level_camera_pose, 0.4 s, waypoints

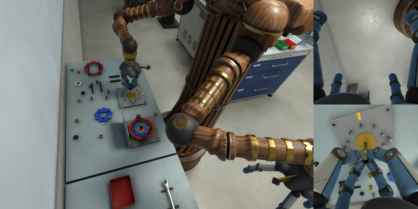R -97 795 818, 0 100 0, -66 -1 -75, 12, tips 0 -15 178, 16 0 179, 0 16 178, -15 0 178. L 510 653 178, 0 100 0, -85 0 53, 195, tips 0 110 179, 110 0 179, 0 -110 179, -110 0 179. Base. Camera 1763, 7 77 64, 100 -9 0
R476699455500600500434499425012t500500500i500500500m500500500r500500500 L627663295500600500415500553195t500500500i500500500m500500500r500500500 B500500500

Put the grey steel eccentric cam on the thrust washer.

R476707455500600500434500424000t500509495i486501492m499488493r512499493
